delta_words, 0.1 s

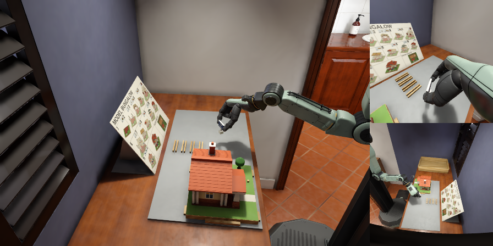R 160 656 943, -49 86 -15, -33 -2 94, 23, tips 19 26 149, 20 84 150, 8 54 76, -13 51 68. Base. Camera 809, -1 57 82, 100 1 0

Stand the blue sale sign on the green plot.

R right 15 up 4 near 39 cw 5 close 15t501517497i502484496m500500500r500500500 B500500500
